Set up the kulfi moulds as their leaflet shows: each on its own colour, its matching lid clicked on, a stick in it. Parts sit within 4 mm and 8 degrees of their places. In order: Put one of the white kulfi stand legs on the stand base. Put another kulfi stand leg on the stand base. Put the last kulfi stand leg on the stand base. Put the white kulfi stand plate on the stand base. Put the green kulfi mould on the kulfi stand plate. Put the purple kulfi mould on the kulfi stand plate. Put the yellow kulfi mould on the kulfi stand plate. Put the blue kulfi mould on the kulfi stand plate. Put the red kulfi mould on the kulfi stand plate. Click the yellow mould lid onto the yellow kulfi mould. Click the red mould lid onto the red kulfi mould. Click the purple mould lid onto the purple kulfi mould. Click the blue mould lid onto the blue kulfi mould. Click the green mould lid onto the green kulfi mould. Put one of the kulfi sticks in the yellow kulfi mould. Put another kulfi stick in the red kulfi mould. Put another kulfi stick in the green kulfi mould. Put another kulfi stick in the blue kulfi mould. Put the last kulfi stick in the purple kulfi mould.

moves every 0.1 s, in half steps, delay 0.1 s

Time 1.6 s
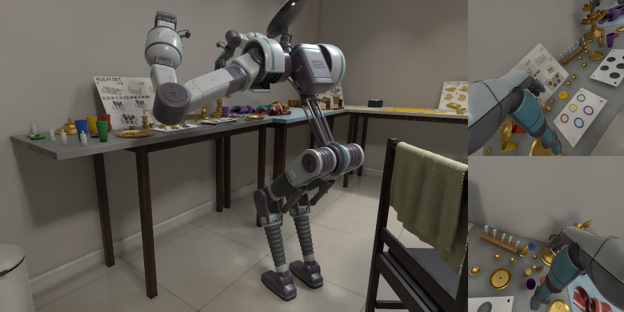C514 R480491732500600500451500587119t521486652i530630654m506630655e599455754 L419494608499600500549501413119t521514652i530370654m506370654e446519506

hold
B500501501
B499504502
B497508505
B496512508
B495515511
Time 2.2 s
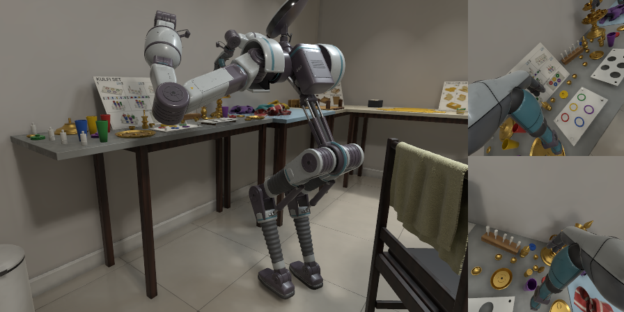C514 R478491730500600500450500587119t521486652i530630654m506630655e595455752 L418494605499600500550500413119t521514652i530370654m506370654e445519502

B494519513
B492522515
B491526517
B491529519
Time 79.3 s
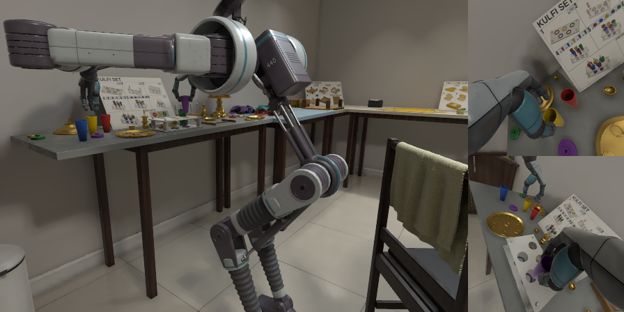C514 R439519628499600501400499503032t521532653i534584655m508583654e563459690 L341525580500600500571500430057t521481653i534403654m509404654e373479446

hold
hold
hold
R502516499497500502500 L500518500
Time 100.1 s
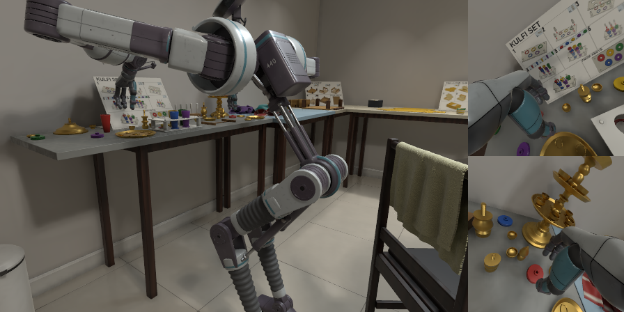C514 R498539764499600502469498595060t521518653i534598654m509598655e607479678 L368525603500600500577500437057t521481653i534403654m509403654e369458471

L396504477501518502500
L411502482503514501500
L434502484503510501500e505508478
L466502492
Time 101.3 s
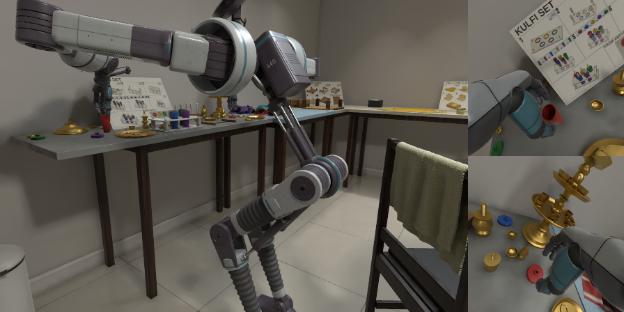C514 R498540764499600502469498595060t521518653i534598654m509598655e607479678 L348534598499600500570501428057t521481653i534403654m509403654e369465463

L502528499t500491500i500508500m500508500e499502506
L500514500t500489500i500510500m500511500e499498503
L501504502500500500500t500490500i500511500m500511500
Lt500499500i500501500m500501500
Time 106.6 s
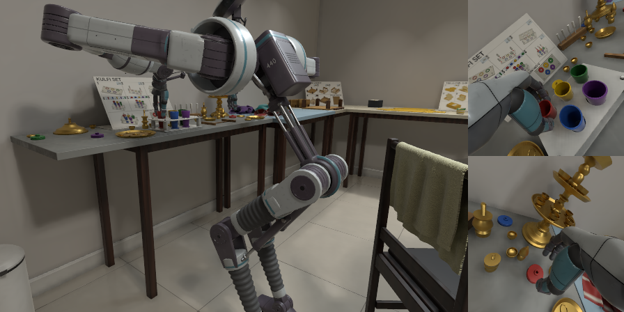C514 R498540764499600502469498595060t521518653i534598654m509598655e607479678 L411536619499600502549503413038t521471653i534412655m508413654e367460494

L500474500i500493500m500492500
L499448503t500501500i500501500m500499500
L497424514500502500500t500501500i500501500m501500500e509458499
L497420531500506500500t500504500i500497500m500497500e510452508
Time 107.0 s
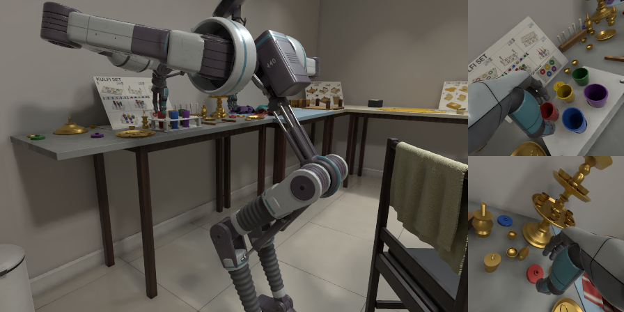C514 R498540764499600502469498595060t521518653i534598654m509598655e607479678 L411529619499600503549503413051t521478653i534406655m509406654e368455494

L495450554500520500500e508474526
L492494572500532500500m500496500e502502539
L489520574500538500500
L490526569500538500500
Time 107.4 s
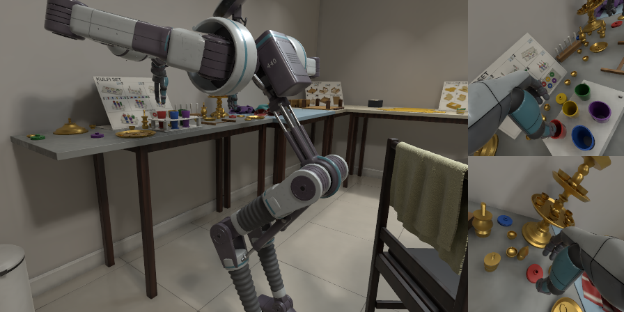C514 R499540764499600502469498595060t521518653i534598654m509598655e607479678 L410521630499600502534503406060t521482653i534402655m509402654e369453501

L492524568502538499500
L494528567502538499500t501500500
L492542568500534500500
L493558562500526500500e504536557
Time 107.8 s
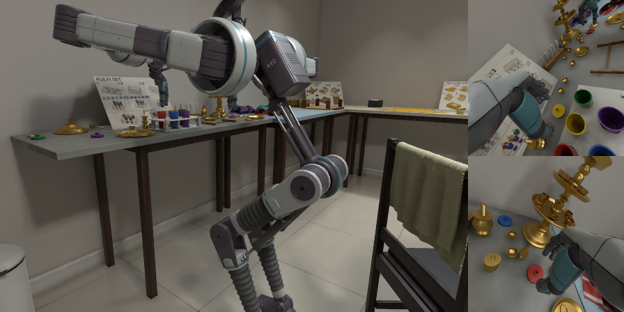C514 R499539764499600502469498595060t521518653i534598654m509598655e607479678 L408526644500600502508502400060t521482653i534402655m509401654e369459511

L495564544502514499500
L497558521
L499538503
hold
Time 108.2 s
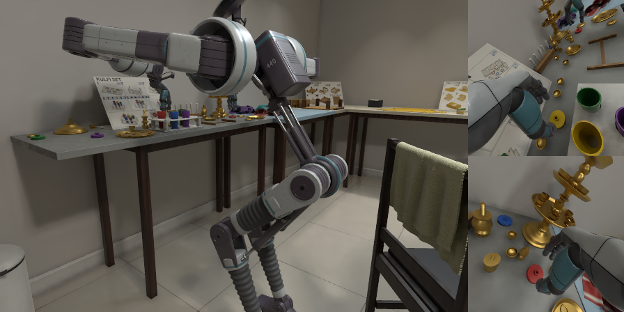C514 R498540764499600502469498595060t521518653i534598654m509598655e607479678 L408538652500600502499502400060t521482653i534402655m509401654e369466517

L500500500501500502500
hold
L500506500
L499522498
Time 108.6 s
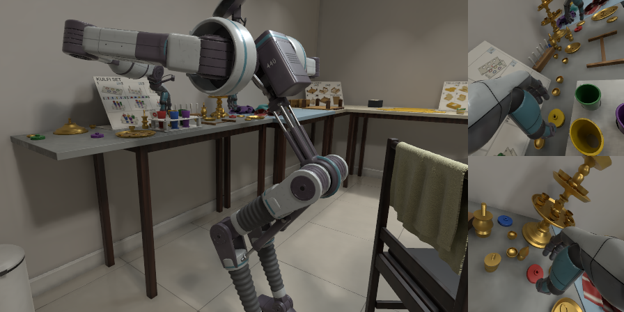C514 R499540764499600502469498595060t521518653i534598654m509598655e607479678 L408538652499600502499502400060t521482653i534402655m509401654e369466517

L499542498e499520506
L498554501e498526504
L500554500t500498500i500502500m500502500e499526506
L500546500t500495500i500506500m500505500e498520501
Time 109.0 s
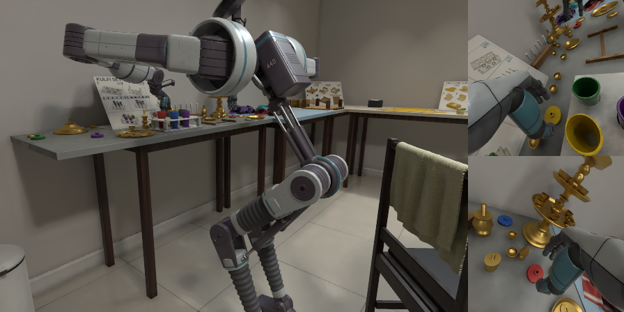C514 R498540764499600502469498595060t521518653i534598654m509598655e607479678 L407547652500600502499502400060t521482653i534402655m509401654e369471518

L500534500t500491500i500509500m500509500
L500518500t500489500i500506500m500510500
Lt500497500i500506500m500505500
Lt500501500i500501500m500500499
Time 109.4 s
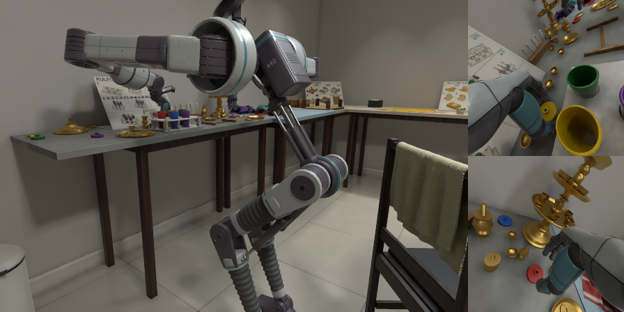C514 R499539764499600502469498595060t521518653i534598654m509598655e607479678 L407552652500600502499502400047t521477653i534409655m509410655e369473519

Lt501498499i500503499m500501499
L500504500t501496499m500502499
L499500498t501495500
L500496500
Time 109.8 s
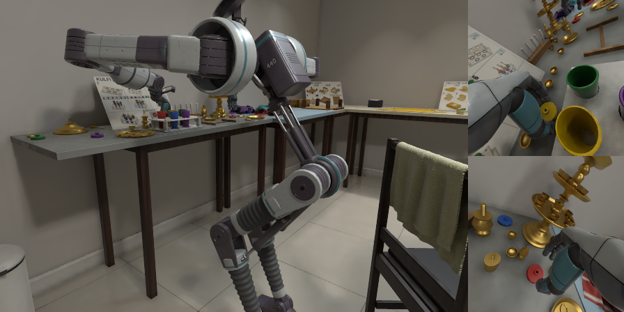C514 R499540764499600502469498595060t521518653i534598654m509598655e607479678 L407552652500600502499502400047t521478653i534411654m509410654e369473519

L500490500
L500482500m500502500
L500476500
L500474500
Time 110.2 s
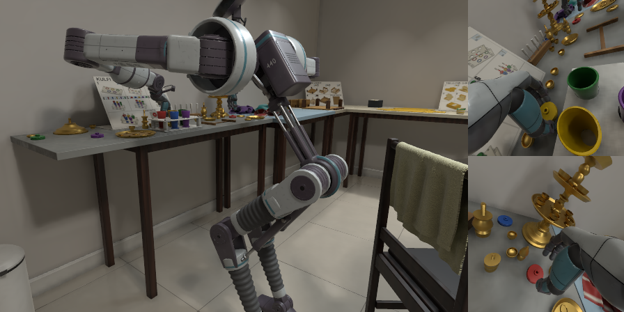C514 R498540764499600502469498595060t521518653i534598654m509598655e607479678 L407550652500600502499502400046t521477653i534411654m509410654e369471518

L500474500
L498482501
hold
L500500500
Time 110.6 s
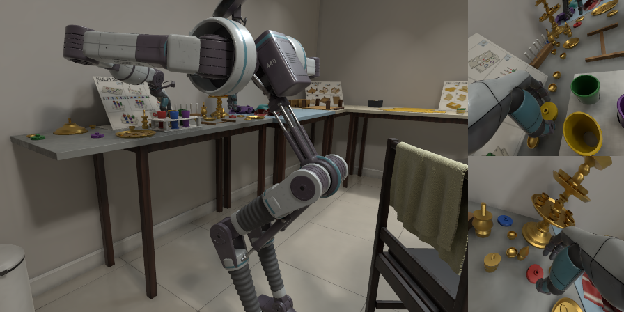C514 R499540764499600502469498595060t521518653i534598654m509598655e607479678 L407545652500600502499502400046t521477653i534411654m509410654e369470518

hold
L500494500
L500468500e501476494
L502440499e503462493
L507422493500494500500e504454488
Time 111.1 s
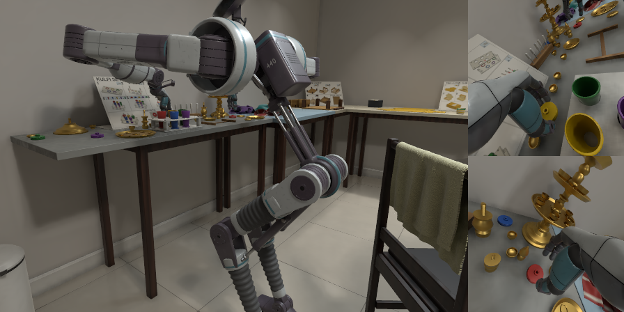C514 R498540764499600502469498595060t521518653i534598654m509598655e607479678 L407541652500600502499502400046t521477653i534411654m509410654e369466517

L512426485500486500500e503454483
L516440480500476500500
L518462476499466498500
L520476475499462498500
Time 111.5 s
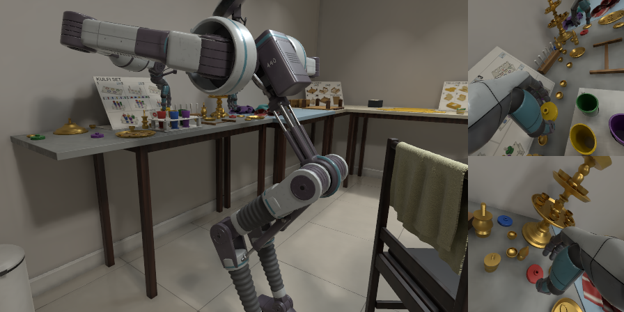C514 R499540764499600502469498595060t521518653i534598654m509598655e607478678 L410528649499600502511503401046t521477653i534411654m509410654e370458514

L520486472498462501500
L520490472498462501500e508470504
L520490472498460501500
L520490472498460501500
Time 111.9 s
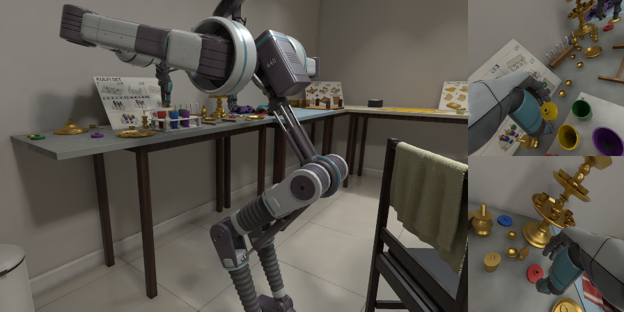C514 R498540764499600502469498595060t521518653i534598654m509598655e607479678 L414525643500600502539502408046t521477653i534411654m509410654e371453515

L523488473498462501500
L522490471497462499500e513476523
L522490471497462499500e513474523
L525488469498464501500e514474524
